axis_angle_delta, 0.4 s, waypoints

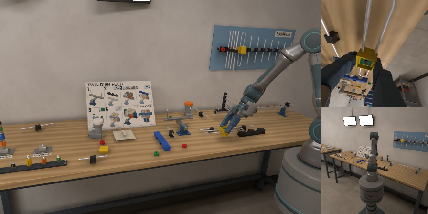R 447 154 84, 21 44 -87, -90 43 0, 43. Base. Camera -206 1275 631, 69 -64 -33, -66 -75 5

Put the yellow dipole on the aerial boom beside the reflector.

position: 2.3 -7.0 7.9; rotation: 0.05 -0.03 -1.00 18.7; gripper: 3.3
base: 0.0 0.0 0.0
